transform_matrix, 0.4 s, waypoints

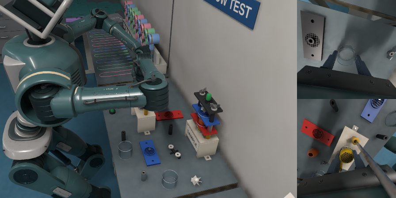R 398 2 112, -1 0 -100, -76 -65 0, 38. L 459 248 28, 0 0 -100, 100 0 0, 55. Base. Camera 159 -887 790, 23 78 -58, 96 -27 3
right matrix: 0.647 -0.763 -0.005 0.398 -0.763 -0.647 -0.001 0.002 -0.002 0.005 -1.000 0.112; gripper: 0.038
left matrix: 0.003 1.000 0.001 0.459 1.000 -0.003 0.003 0.248 0.003 0.001 -1.000 0.028; gripper: 0.055
base: 0.000 0.000 0.000

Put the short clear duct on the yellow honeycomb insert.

right matrix: 0.647 -0.763 -0.005 0.398 -0.763 -0.647 -0.002 0.002 -0.002 0.005 -1.000 0.103; gripper: 0.032
left matrix: 0.003 1.000 0.000 0.459 1.000 -0.003 0.003 0.248 0.003 0.000 -1.000 0.027; gripper: 0.050
